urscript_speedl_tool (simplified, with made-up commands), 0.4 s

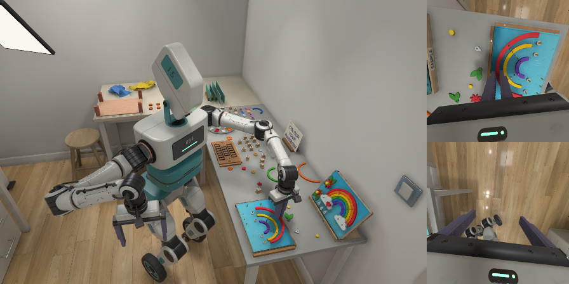R -222 832 559, 0 100 0, -98 0 -18, 128. L 320 1000 804, 0 100 0, -89 0 -46, 11. Base. Camera 1064, 1 59 81, 100 -2 0

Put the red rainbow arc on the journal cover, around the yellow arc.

right: speedl(in_tool([0.000, 0.000, 0.000, 0.00, 0.00, 0.00]), a=5)
right: rq_move(0)
left: speedl(in_tool([0.003, 0.000, 0.013, -0.02, 0.00, 0.02]), a=5)
left: rq_move(254)
set_base([0.000, 0.000, 0.000])
